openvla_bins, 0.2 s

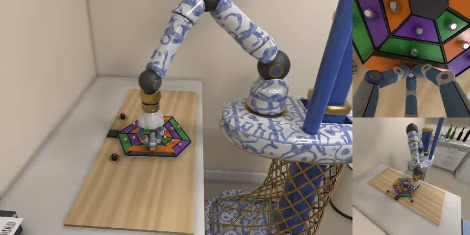R -90 99 1043, -3 86 52, 94 19 -27, 8, tips 0 -12 146, 10 6 147, -10 6 147. Base. Camera 675, 2 -86 -51

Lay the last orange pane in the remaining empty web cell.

127 135 132 127 128 130 0 128 128 128 128 128 128 128 128 128 128 128 128
